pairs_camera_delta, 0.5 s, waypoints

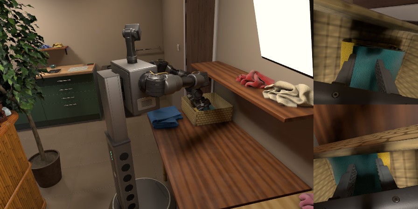R 414 78 1650, 49 81 33, -86 50 4, 37. L 375 -10 1857, 46 74 49, 86 -50 -4, 36. Base. Camera 822, -6 -92 -40

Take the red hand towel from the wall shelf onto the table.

R: position x=-95 y=-103 z=-68 rotation rx=+4.0 ry=-2.7 rz=-3.6 | L: position x=-97 y=-104 z=-65 rotation rx=-2.5 ry=+5.2 rz=-1.5 | base forward=+0 left=+0 turn_left=+0.0
